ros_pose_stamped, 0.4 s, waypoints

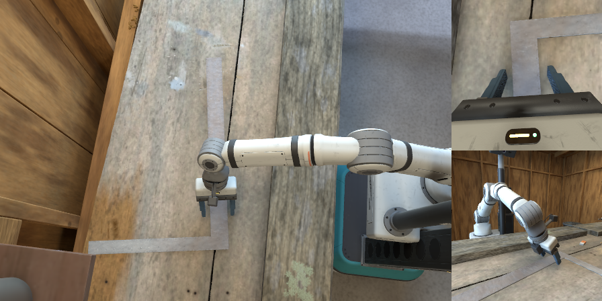R -114 699 18, -54 -9 -84, -16 99 0, 72. Camera -227 649 1175, 25 4 -97, 11 -99 -1
pose: {position: {x: -0.1138, y: 0.6985, z: 0.0178}, orientation: {x: 0.079, y: -0.955, z: 0.024, w: 0.286}}
gripper: {position: 0.0720}

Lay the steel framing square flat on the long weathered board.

pose: {position: {x: -0.1139, y: 0.6988, z: 0.0143}, orientation: {x: 0.079, y: -0.955, z: 0.024, w: 0.286}}
